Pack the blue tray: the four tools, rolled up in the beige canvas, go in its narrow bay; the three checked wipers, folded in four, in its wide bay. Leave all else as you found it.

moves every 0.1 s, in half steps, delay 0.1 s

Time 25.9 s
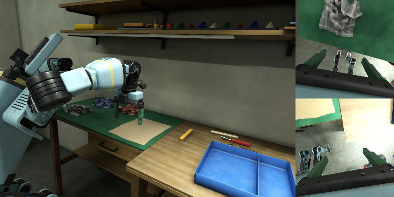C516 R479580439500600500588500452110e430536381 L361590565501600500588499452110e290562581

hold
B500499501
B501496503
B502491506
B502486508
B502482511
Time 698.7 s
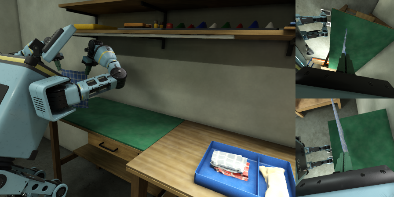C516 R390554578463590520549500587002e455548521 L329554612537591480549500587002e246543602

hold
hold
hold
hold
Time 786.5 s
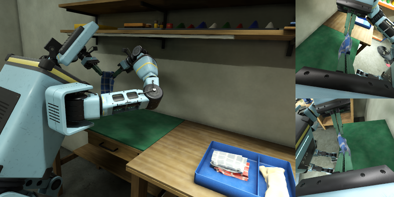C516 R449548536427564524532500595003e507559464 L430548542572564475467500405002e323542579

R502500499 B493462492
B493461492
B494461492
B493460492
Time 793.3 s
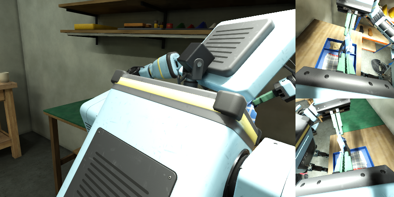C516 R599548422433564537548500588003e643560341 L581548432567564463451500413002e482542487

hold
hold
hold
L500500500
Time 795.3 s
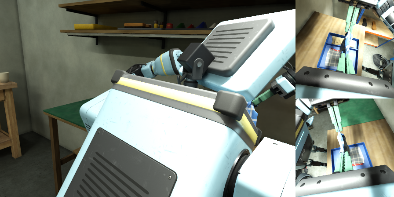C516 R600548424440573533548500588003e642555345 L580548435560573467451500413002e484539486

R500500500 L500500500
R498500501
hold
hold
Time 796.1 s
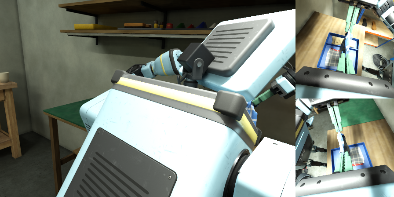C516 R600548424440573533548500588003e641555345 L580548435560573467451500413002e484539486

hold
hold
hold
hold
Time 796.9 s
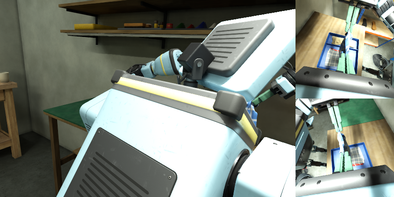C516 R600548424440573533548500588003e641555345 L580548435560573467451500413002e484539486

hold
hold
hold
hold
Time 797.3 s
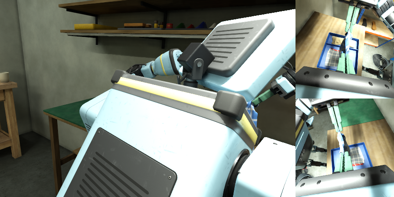C516 R600548424440573533548500588003e641555345 L580548435560573467451500413002e484539486

hold
hold
hold
hold
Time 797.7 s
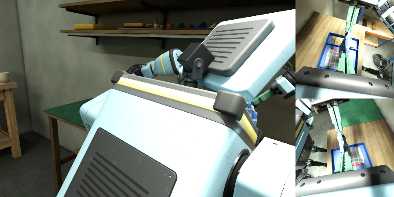C516 R600548424440573533548500588003e641555345 L580548435560573467451500413002e484539486

hold
R503510512499500498500 L500506511501500502500
R503524523498500494500 L501516523502500506500
R502532530495500493500 L502522530502500506500
R504534529495502493500 L501524528502500506500
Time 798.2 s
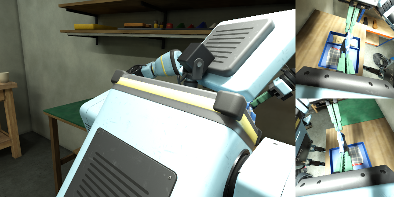C516 R600553428443575532548500588003e640556348 L580551439558575468451500413002e484541486

R504536524498502494500 L504532524503500507500
R505540517498500494500 L504536520503500507500
R509542516497500493500 L505538517505500507500
R510540518497500493500 L506538519505500507500
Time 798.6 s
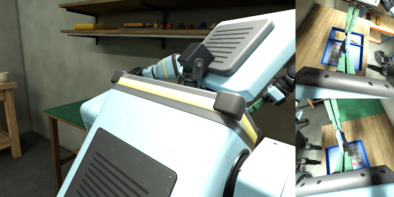C516 R601561433446579530549500587003e640558351 L581559444554579470452500413002e485544487

R511536521495500493500 L509536522503500507500
R516532523495500493500 L514532527503500507500
R518530527497500493500 L517530530505500507500
R518530527497500493500 L517528530504500505500
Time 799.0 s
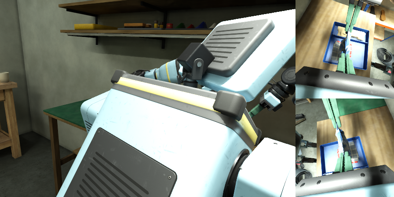C516 R604569438450582527548500588003e638560355 L584566450549583472451500413002e488547487

R518528527497502493500 L517528530502500506500
R518528527497500493500 L515530531503500507500
R518530527497500493500 L515530531505500507500
R518530527497500493500 L517530530504500505500
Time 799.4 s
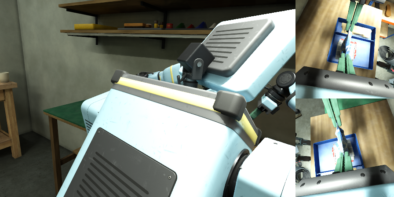C516 R608575445454585525548500587003e635561360 L588573456545585474451499413002e491549487

R518530527497500493500 L517530530505500507500
R518530527497502493500 L515530531505500507500
R518530527497502493500 L514528529503500507500
R520530526496500491500 L516530528503500507500e519504494
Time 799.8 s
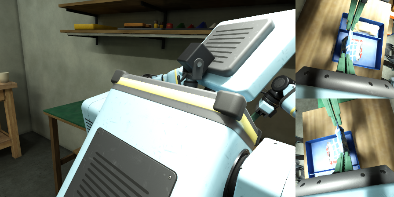C516 R612582451459588523549500587003e632561366 L591580463541588477451499413002e496551486

R520530526494500492500e481494527 L517530530505498507500e517500493
R518528527495500493500 L515528531505500507500
R518524527497500493500 L514526529505500507500
R517530525497500493500 L514530527505500507500
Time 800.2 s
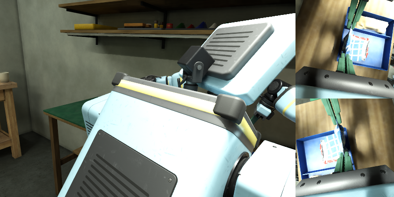C516 R616589457463591519548501588003e627560373 L595586469536591479451499413002e500552485

R515524520497502493500 L512524523504500505500
R511516515498502494500 L510516518502500506500
R508508508 L504508509
hold
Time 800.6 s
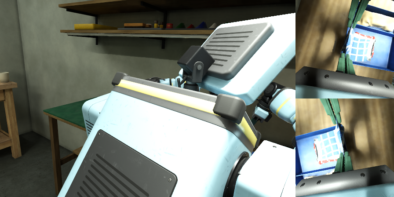C516 R618593461467592518549501587003e624561377 L597590473532593481451499413002e504554483

hold
hold
hold
hold
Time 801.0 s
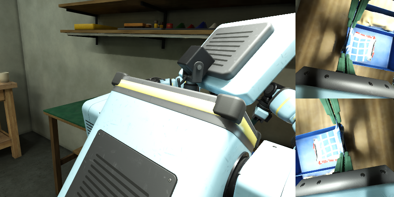C516 R618593461467593518549500587003e624561377 L597590473532593481451499413002e504554484

hold
hold
R493504490502500495500 L492504491506500498500
R487508479505500491500 L484508478510498498500
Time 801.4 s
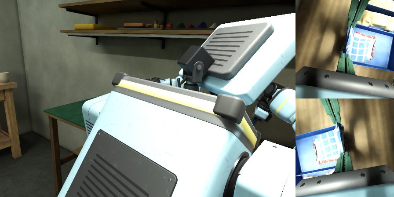C516 R618593460468593519549499587003e625561375 L597591472533593483451501413002e503554484

R484510472507500491500 L481510471512498497500
R481510471509500492500 L480510469513500499500
R482512473509500492500 L481512471513500499500e486490504
R482512473507500491500 L482514473512500497500e488490503
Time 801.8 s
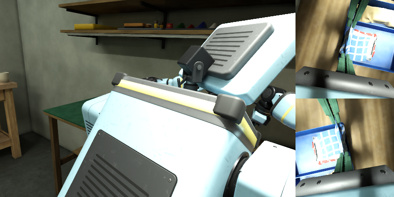C516 R614595454475594525549490587003e632564366 L593593466534594492452510413002e499552485

R482514473507500491500 L482516473510500498500e488494503
R483518475508500492500 L481518475512500497500e486496504
R485518476509500492500 L484518477512500497500
R486520478509500492500 L485522476512500497500
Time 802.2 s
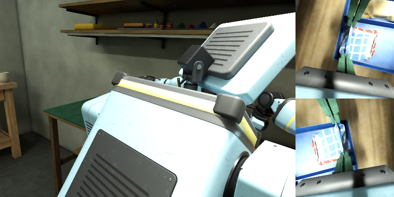C516 R610599448482593531548481586003e637567358 L589597460537593500453519414002e496551486

R486522478510500493500 L484524477512500497500
R484522478509500492500e515508468 L484524478513500495500
R487522479509500492500 L484524478513500495500
R488522481511500491500 L485524480514500496500
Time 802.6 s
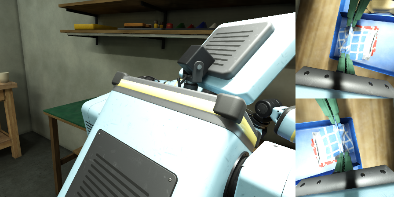C516 R607604444488592538547471584003e640570352 L586603455540591509454529416002e496552486

R488524481511500491500 L488526481514500496500
R490524481512500493500 L488528481513500495500
R490526482512500493500 L489530483513498495500e508504499
R491530484511500491500 L491530484513498495500e514504496
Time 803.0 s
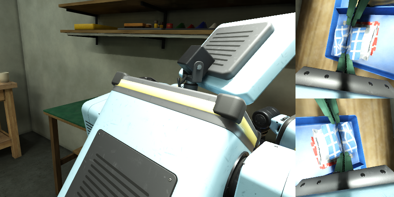C516 R605609440494588547545461580003e642574345 L583609451543588519456539419002e497553486

R493528488511500491500 L492530486513500495500e516506496
R493528488512500493500 L492532486513500495500
R495526489510500493500 L493528490511500495500
R497522493507500495500 L495522493509500496500
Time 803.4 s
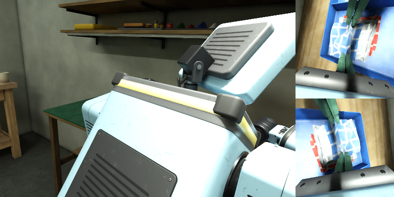C516 R603616437499584554542451577003e643578341 L581616448547584527458548423002e500555485

R499510498 L497510497
hold
L500500500
hold
R499500498502500499515 L500500500502500499515
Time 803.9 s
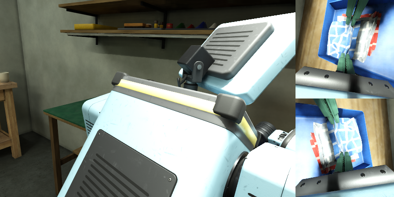C516 R603617437500583555542450576003e643579340 L581617448548583529458550424002e501556485

R497498493506500498509 L498498494506500498509
R495498487509500496505 L495498487507500495504
R492496486507500497500 L493496483505500496500
R491496484 L491496484
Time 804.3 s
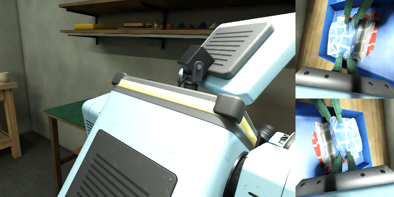C516 R602617434501581559541445573015e643580337 L580617446550581532460554426015e503556484

R491496484 L491496484503500501500
R491496484500500500503 L491496484501500502503
R491494484 L491494484500500500500
R491494484 L490494487
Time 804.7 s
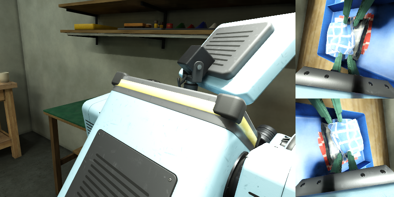C516 R600616431502580559540445573018e644580335 L578615442550580533460555427018e504556484

R491492484 L492494486
R491492484e503488492 L495492487
R494492485 L493492488
R494488485500500500505 L491490489498500501505
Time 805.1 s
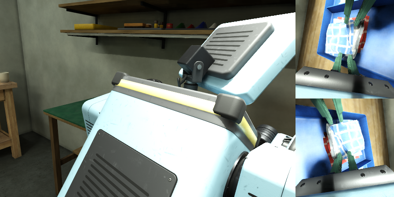C516 R598614427502580559540445573018e644578333 L576614439550580533460555427018e505555483

R495480483497500503500 L488480488494502502500
R498470479492500508510e501492493 L484468487490502502505e482476503
R502458473489498511500e505470485 L477458488486502504500
R505452470486498513503 L471452488484502504504
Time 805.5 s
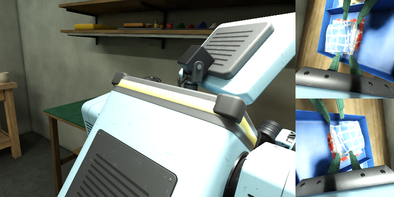C516 R598607422497583555543451576029e645574331 L573607437548583526458549424028e501550484

R511448469486498513500 L467448494483502505500
R519448473486498513504 L466450501481500506503
R527452476484498513500 L465452508480500509500
R532454478484500513503 L465454515482502508503
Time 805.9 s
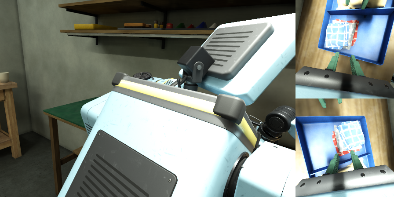C516 R602596416488588546546464581036e646567326 L565596436545588514455535418035e489547487

R535454479484500513500 L464454517481502506500
R535454479484498513503 L464456517481500506504
R535456479486498513500 L464456517481500506500e439496504
R533458480486500513500 L466458517483502507500e446494501
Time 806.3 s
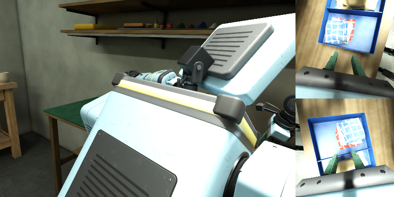C516 R609586411479591535548478585042e646563324 L557586440541591500453521414042e475546488

R527462482487500510500 L471462514485502506500e457498501
R524468485488500507503 L475468513487500505503
R519476488492500506500 L481476510489500505500
R514484492493500505500 L488482507492500501500
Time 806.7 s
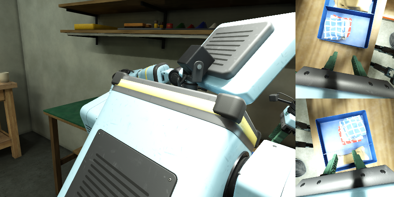C516 R615579408473592527549489587045e646560324 L551579443537592490452510413045e467546488

R507492495 L493492503
R502498499 L496498502
R500500500
hold
R499502503500500500496
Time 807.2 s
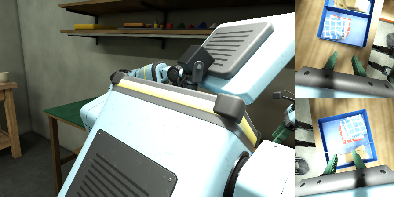C516 R616577407472592526549491587045e646559324 L550577444537592489452509413045e466546488

R496512510497500499500
R492524523494500496488
R488532533491500495500
R485538541489500494492
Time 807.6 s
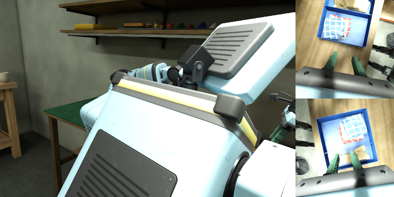C516 R614581411473594523548493587032e645560330 L550577444537592489452509413045e466546488

R484542544489500494500e490498559
R482542545489500494492
R483540542489500494500
R484542544489500494493
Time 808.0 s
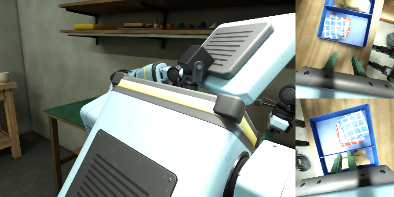C516 R611590420477596514548499588016e643561343 L550577444537592489452509413045e466546488

R484542544489500494500
R483542542488500492492
R484544539488500492500
R486546539488500492500
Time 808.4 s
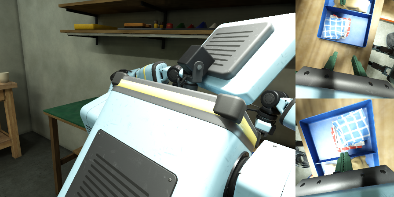C516 R607599430482598504548505588000e638563356 L550577444537592489452509413045e466546488

R487548536489500494500
R485550532489498494500e473508544
R489552524491498493500
R491550519491500493500
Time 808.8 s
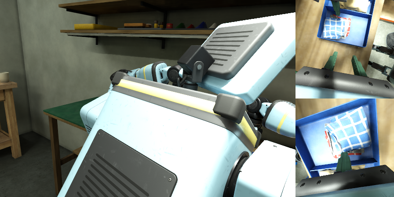C516 R604610437487599495548511587000e632565367 L550577444537592489452509413045e466546488

R494548511
R498540505
R501530502
R500522500
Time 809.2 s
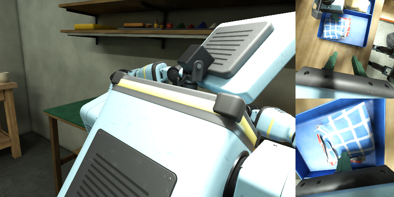C516 R603620440489599492548513587000e630570370 L550577444537592489452509413045e466546488

R500512500 L500500500
hold
hold
R498500496500500500514
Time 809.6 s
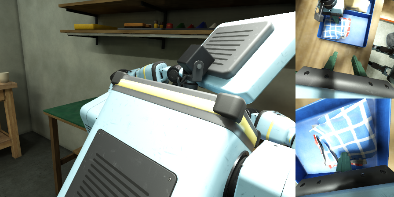C516 R603622440489599492548512587000e630570369 L550577444537592489452509413045e466546488

R497500493
R497500493
R495500493500500500507
R495500493
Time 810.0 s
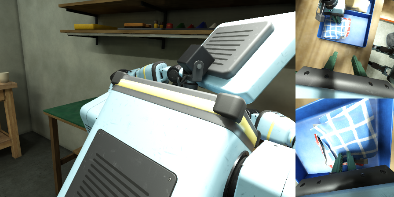C516 R602622438489599492548512587020e631571368 L550577444537592489452509413045e466546488

R495500493500500500507
R495502493
R497502493500500500507
R497500493
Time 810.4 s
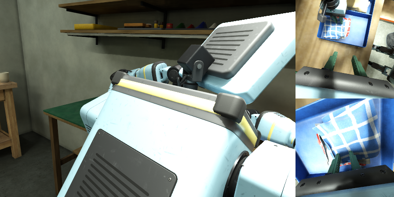C516 R601623437489599492548512587034e631571367 L550577444537592489452509413045e466546488

R498500494
R498500496
hold
hold
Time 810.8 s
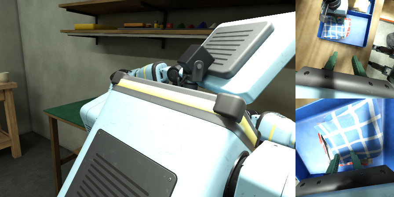C516 R601623436489599492548512587035e632571367 L550577444537592489452509413045e466546488

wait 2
R500482500 L496498500501500502503
R500462500500500500503e501474502 L492496501499500503506
R502444495 L486494502
R509436485501500502509 L480494504498500501505
